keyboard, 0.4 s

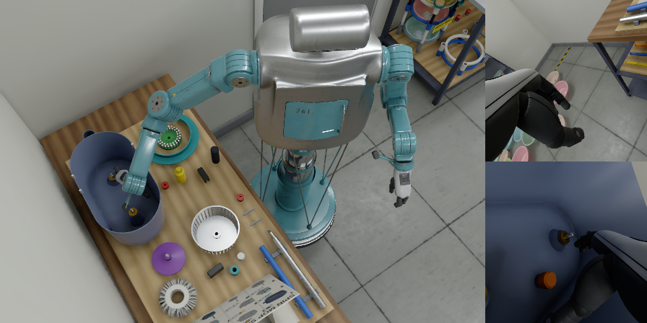R -442 1704 784, 19 97 16, -77 5 63, 96, tips 15 -33 110, 19 125 110, 4 125 111. L 502 1587 677, 0 100 0, -17 0 99, 22, tips 15 -21 124, 15 -72 125, 6 -43 74. Base. Camera 1775, -1 89 46, 100 2 0

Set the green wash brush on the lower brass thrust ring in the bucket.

R> a1 r14 w3 thumb 1 9 7 index 1 -11 8 middle 0 -10 8
